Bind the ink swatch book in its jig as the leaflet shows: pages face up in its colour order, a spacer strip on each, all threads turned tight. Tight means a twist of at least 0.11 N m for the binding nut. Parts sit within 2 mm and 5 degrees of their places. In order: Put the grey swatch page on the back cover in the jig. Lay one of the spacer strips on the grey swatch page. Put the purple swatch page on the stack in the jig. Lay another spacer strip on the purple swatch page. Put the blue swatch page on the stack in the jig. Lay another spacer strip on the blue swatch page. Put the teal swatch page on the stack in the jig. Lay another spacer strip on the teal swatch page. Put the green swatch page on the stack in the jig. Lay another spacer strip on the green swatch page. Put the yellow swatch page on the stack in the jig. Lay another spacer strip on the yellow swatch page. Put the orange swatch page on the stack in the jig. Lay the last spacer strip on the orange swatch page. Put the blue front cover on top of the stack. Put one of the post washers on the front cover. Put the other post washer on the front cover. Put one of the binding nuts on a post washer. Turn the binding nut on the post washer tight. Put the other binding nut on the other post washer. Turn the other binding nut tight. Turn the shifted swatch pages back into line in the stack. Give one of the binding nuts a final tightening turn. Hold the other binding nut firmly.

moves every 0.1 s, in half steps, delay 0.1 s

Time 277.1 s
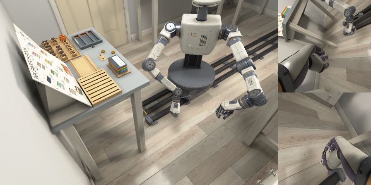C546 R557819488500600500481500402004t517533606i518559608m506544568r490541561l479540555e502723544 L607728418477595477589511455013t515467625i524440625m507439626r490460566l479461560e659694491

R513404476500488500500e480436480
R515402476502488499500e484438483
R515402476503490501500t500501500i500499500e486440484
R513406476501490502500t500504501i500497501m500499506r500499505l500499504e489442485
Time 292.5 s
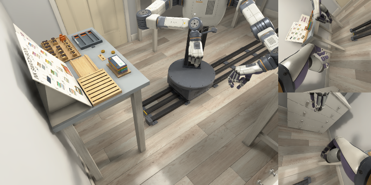C546 R570666468499600500498500400000t515540624i517552626m507544563r490543557l478542551e498622534 L607661418477595477589511455013t515467625i524440625m507439626r490460566l479461560e659627491

R500464500e500466500 L500464500e500466500
R500466500e500466500 L500466500e500466500
R500464500e500464500 L500464500e500464500
R500466500e500466500 L500466500e500464500
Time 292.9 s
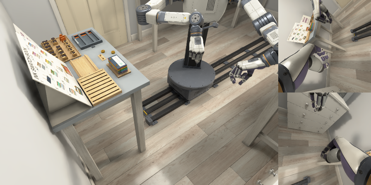C546 R570659468499600500498500400000t515540624i517552626m507544563r490543557l478542551e498615534 L607654418477595477589511455013t515467625i524440625m507439626r490460566l479461560e659620491

R500466500e500466500 L500466500e500464500
R500462500e500462500 L500462500e500464500
R500464500e500464500 L500464500e500466500
R500466500e500466500 L500466500e501466502
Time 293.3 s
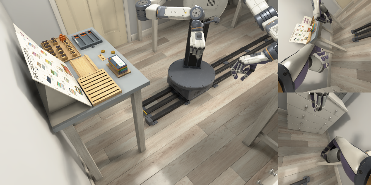C546 R570651468499600500498500400000t515540624i517552626m507544563r490543557l478542551e498608534 L607646418477595477589511455013t515467625i524440625m507439626r490460566l479461560e659612491

R500466500e500466500 L500466500e500464500
R499464498e500462500 L500464500e500462500
R500462500e500460500 L501462502e500462500
R500458500e500456500 L500458500e500458500
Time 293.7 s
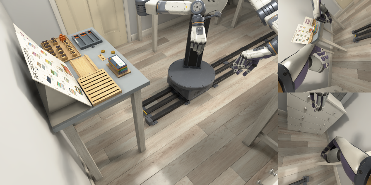C546 R570644468499600500498500400000t515540624i517552626m507544563r490543557l478542551e498601534 L608639418477595477589511455013t515467625i524440625m507439626r490460566l479461560e659605491

R500458500e500460500 L500460500e500460500
R500462500e500462500 L500462500e500462500
R500468500e498464501 L500468500e501464502
R500476500e498468501 L500476500e500468500
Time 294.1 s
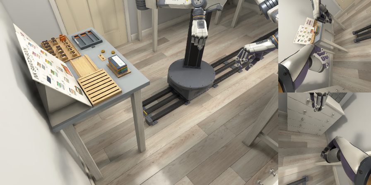C546 R570636468499600500498500400000t515540624i517552626m507544563r490543557l478542551e498592534 L607631418477595477589511455013t515467625i524440625m507439626r490460566l479461560e659597491

R500482500e498478501 L500482500e500478500
R500488500 L500488500e500488500
hold
hold
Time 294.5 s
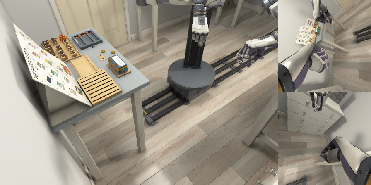C546 R570633468499600500498500400000t515540624i517552626m507544563r490543557l478542551e498589534 L608628418477595477589511455013t515467625i524440625m507439626r490460566l479461560e659594491

hold
hold
B501499498
B505495490
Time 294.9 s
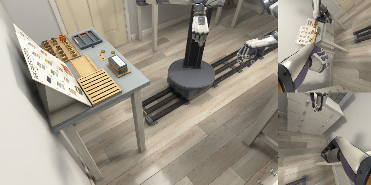C546 R570633468499600500498500400000t515540624i517552626m507544563r490543557l478542551e498589534 L607628418477595477589511455013t515467625i524440625m507439626r490460566l479461560e658594491

B513487477
B523479462
B532472448
R491504495501500497500 B539467437
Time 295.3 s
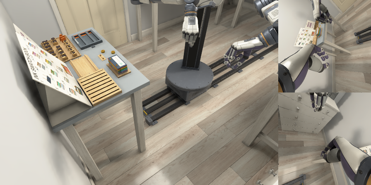C546 R548633466499600500488500401000t515540624i517552626m507544563r490543557l478542551e482589539 L580628413475595479584511447013t515467625i524440625m507439626r490460566l479461560e638594481

B546464429
R498500501 B551464424
B553466423
B553470424
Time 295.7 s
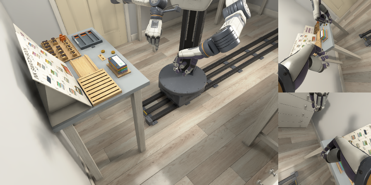C546 R500633466500600500467500405000t515540624i517552626m507544563r490543557l478542551e451589551 L520628407471595485571511430013t515467625i524440625m507439626r490460566l479461560e591594462

B551475429
B547480436
B540485447
B529491461
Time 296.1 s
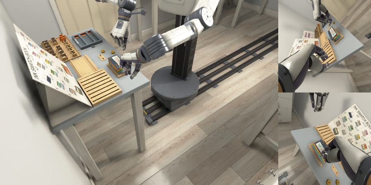C546 R461633471500600500450500413000t515540624i517552626m507544563r490543557l478542551e429589564 L470628409470595491557510418013t515467625i524440625m507439626r490460566l479461560e550594450

B518495475
hold
hold
hold
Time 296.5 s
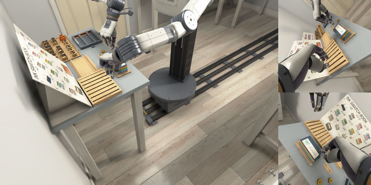C546 R453633473500600500447500415000t515540624i517552626m507544563r490543557l478542551e424589567 L459628411469595492553510416013t515467625i524440625m507439626r490460566l479461560e541594448

hold
hold
hold
hold
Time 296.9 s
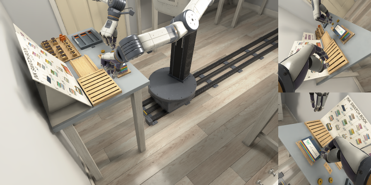C546 R453633473500600500447500415000t515540624i517552626m507544563r490543557l478542551e424589567 L459628411469595492553511416013t515467625i524440625m507439626r490460566l479461560e541594448

hold
R514512478505516496500
R524524456507532492500
R533532443511540491500
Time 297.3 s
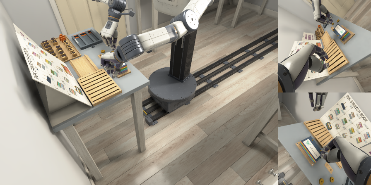C546 R455635469503600503438504421000t515540624i517552626m507544563r490543557l478542551e428590560 L459628411469595492553511416013t515467625i524440625m507439626r490460566l479461560e541594448

R530532449510538493500
R521532469506526495500
R509530485504514498500
R501524497
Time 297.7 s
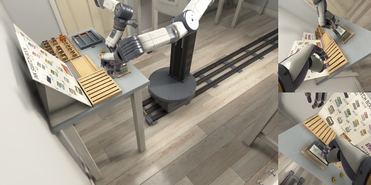C546 R460641462508599507424511435000t515540624i517552626m507544563r490543557l478542551e435594549 L459628411469595492553511416013t515467625i524440625m507439626r490460566l479461560e541594448

R502520499
R500516500
R500512500
R500506500
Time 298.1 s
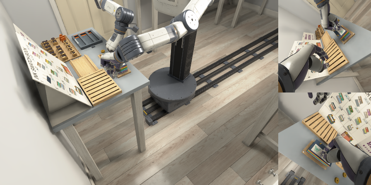C546 R460645462508599507424511436000t515540624i517552626m507544563r490543557l478542551e435596549 L459628411469595492553511416013t515467625i524440625m507439626r490460566l479461560e541594448

R500502500
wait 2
Rt501504499i501496499
Rt499500500i500499500
Rt500498500i500502500
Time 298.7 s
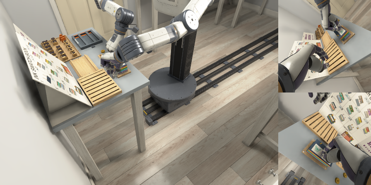C546 R460645462508599507424510436000t515540624i517552626m507544563r490543557l478542551e435596549 L459628411469595492553511416013t515467625i524440625m507439626r490460566l479461560e541594448

Rt500496500i499504500
Rt500490499i498515500m500499503r500500502l500499501
Rt500479499i498525499m500500506r500497503l500500503
Rt500485500i498527498m500500506r501497504l500499504
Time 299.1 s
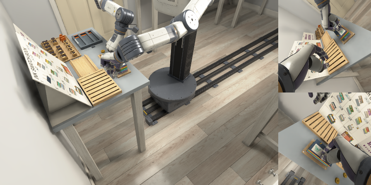C546 R460645462508599507424510436003t515532624i516557626m507544565r490542558l478541552e435596549 L459628411469595492553511416013t515467625i524440625m507439626r490460566l479461560e541594448

Rt500492500i499519496m500500503r501498504
Ri500510497m500500505r500499503l501497504
Rt500501500i500501500r500501504l501498503
Ri500494503r500501504l501499503
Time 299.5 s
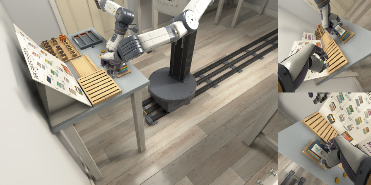C546 R460645462508599507424510436027t515521624i515581622m507544572r490539562l478539557e435596549 L459628411469595492553511416013t515467625i524440625m507439626r490460566l479461560e541594448

R500498500i500492503r500501503
Ri501492502m500500501
Ri501494500l500500501
Ri501495500
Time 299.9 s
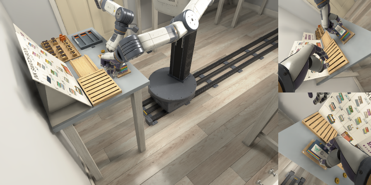C546 R460645462507599507424510436023t515521624i515574626m507544574r490540566l479539559e435596549 L459628411469595492553511416013t515467625i524440625m507439626r490460566l479461560e541594448

hold
Ri500496500
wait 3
R501500502
hold
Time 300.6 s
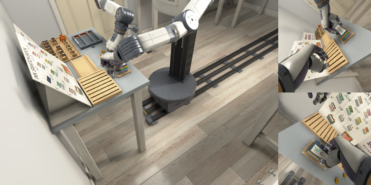C546 R460645462507599507424510436022t515521624i515572626m507544574r490540566l479539560e435595549 L459628411469595492553511416013t515467625i524440625m507439626r490460566l479461560e541594448

hold
R502500499i501496499
hold
R503498501
Ri500501500
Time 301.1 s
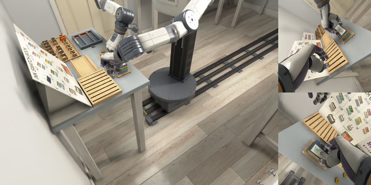C546 R460645462508599507424511436020t515521624i516569625m507544574r490540566l479539560e435595548 L459628411469595492553511416013t515467625i524440625m507439626r490460566l479461560e541594448

Ri499503500
hold
hold
R501480502488506512500e497484499
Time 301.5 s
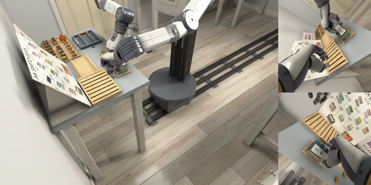C546 R460644462508599507424511436021t515521624i515572625m507544574r490540566l479539560e435595549 L459628411469595492553511416013t515467625i524440625m507439626r490460566l479461560e541594448

R503464503479510523500
R506468504482508519500
hold
hold
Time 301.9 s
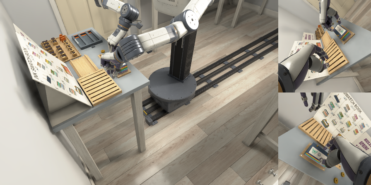C546 R460639462497600496421495439021t515521624i515572625m507544574r490540566l479539560e435592549 L459628411469595492553511416013t515467625i524440625m507439626r490460566l479461560e541594448

hold
hold
hold
R500500500t500496501i500505501
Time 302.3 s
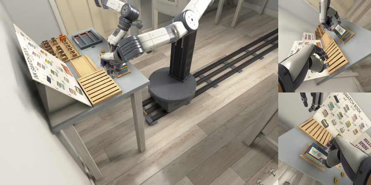C546 R460639462497600497421495439021t515521624i515572625m507544574r490540566l479539560e435592549 L459628411469595492553511416013t515467625i524440625m507439626r490460566l479461560e541594448

Rt500486502i500516502
Rt500475501i500525501
Rt500472498i500526497
Rt500480497i500517497
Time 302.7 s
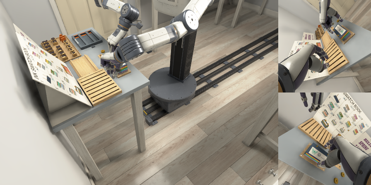C546 R460639462497600497421496439059t515497626i515598626m507544574r490540566l479539560e435593549 L459628411469595492553511416013t515467625i524440625m507439626r490460566l479461560e541594448

hold
hold
hold
hold
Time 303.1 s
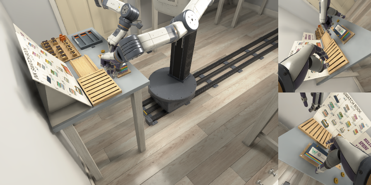C546 R460639462497600497421496439072t515487623i515605623m507544574r490540566l479539560e435593549 L459628411469595492553511416013t515467625i524440625m507439626r490460566l479461560e541594448

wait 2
R499512498t500507502i500495502
R497524499t500516501i500482497
R497530497t500516500i500483498
R497526497t500511496i500488493
R499518498t500508492i501488485
